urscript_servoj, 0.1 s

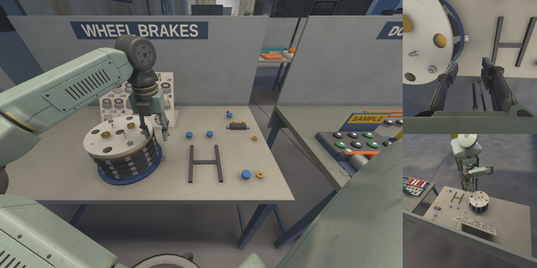R joints -40 112 67 106 63 104 -41, 628 -135 193, 1 1 -100, -54 -84 -1, 50. Torso joints 620. Base. Head -34 40. Camera 226 -48 510, 63 -43 -64, -56 -83 0
servoj([-0.6976, 1.9515, 1.1749, 1.8460, 1.0943, 1.8198, -0.7092])
rq_move(148)
set_torso([0.620])
set_base([0.000, 0.000, 0.0000])
set_head([-0.5991, 0.6987])

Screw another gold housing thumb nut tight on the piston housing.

servoj([-0.6001, 1.9296, 1.1820, 1.9389, 1.0857, 1.7803, -0.7118])
set_base([0.000, 0.000, 0.0001])
set_head([-0.5979, 0.6987])
